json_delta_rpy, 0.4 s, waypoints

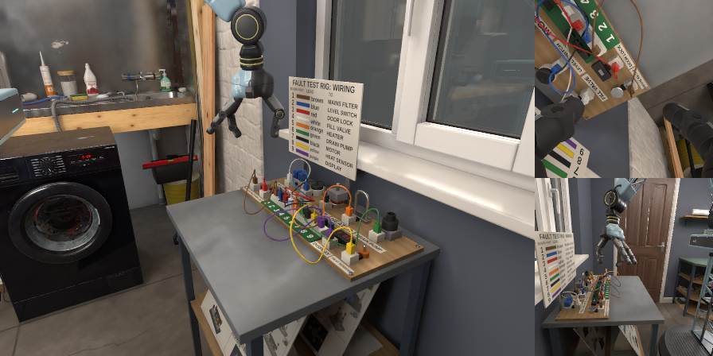R 723 141 236, 9 15 -99, -84 54 1, 84, tips 0 -54 176, 30 124 157, 0 52 178, -30 124 157. Base. Camera 354 -707 447, 40 84 -36, 90 -44 -2

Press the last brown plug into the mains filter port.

{"arm": {"position": {"x": -15.9, "y": -43.2, "z": 30.5}, "rotation": {"roll": 0.6, "pitch": -1.4, "yaw": -17.6}, "grip": 0.59, "thumb": {"thumb_x": 0.0, "thumb_y": -3.6, "thumb_z": -0.1}, "index": {"index_x": 0.0, "index_y": -0.1, "index_z": 0.0}, "middle": {"middle_x": 0.0, "middle_y": 2.7, "middle_z": -0.1}, "ring": {"ring_x": 0.0, "ring_y": -0.4, "ring_z": 0.4}}}
